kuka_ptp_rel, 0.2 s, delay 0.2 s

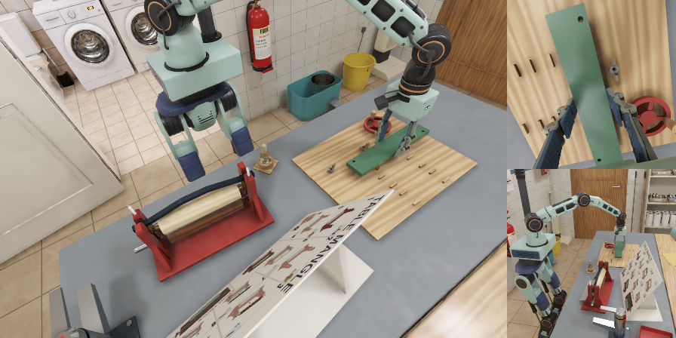R joints -35 67 -1 56 1 57 123, 575 371 869, 0 0 -100, -100 -1 0, 55. Torso joints 427. Base. Camera 848 -196 1407, -60 27 -75, 52 85 -11

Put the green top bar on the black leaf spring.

PTP_REL {A1 2.36, A2 -4.63, A3 -0.14, A4 3.98, A5 0.07, A6 0.67, A7 -2.55}
GRIP(45.5)
